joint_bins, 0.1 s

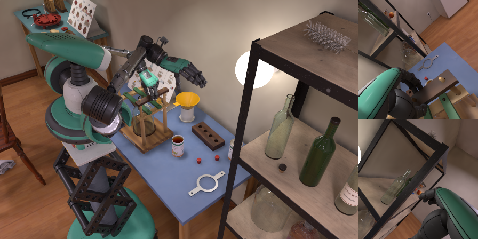R joints 27 142 21 129 -87 100 -85, 316 -358 1379, 22 -43 -88, 40 -78 48, 96, tips 15 -12 123, 21 106 124, 4 106 125, -13 107 122, -28 104 102. L joints 81 53 -75 125 93 -60 -16, 364 27 1071, 8 -3 -100, -9 100 -4, 27, tips 15 -26 124, 24 -69 125, 6 -69 125, -10 -43 56, -22 -42 51. Torso joints 325. Base. Camera -300 -1093 2045, 46 60 -66, 80 -60 1

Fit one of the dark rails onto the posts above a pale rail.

128 128 128 128 128 128 128 255 128 128 128 128 128 128 128 128 128 128 128 128 128 128 128 128 128 128 128 128 128 128 36 127 135 130 128 126 129 128 126 129 128 128 128 128 128 128 128 128 128 128
